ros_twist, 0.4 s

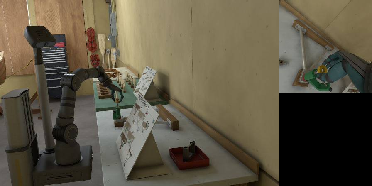R 355 318 171, 0 0 -100, 93 -36 0, 23, tips 13 21 104, 18 57 105, 3 57 105. Base. Camera 288 -1410 587, 12 97 -21, 99 -13 -6

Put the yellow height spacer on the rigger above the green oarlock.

twist: {linear: {x: 0.002, y: -0.001, z: -0.017}, angular: {x: -0.02, y: 0.01, z: 0.00}}
gripper: {position: 0.009}
thumb: {thumb_x: 0.000, thumb_y: 0.000, thumb_z: 0.000}
index: {index_x: 0.000, index_y: 0.000, index_z: 0.000}
middle: {middle_x: 0.000, middle_y: 0.000, middle_z: 0.000}
cmd_vel: {linear: {x: 0.000, y: 0.000}, angular: {z: 0.000}}
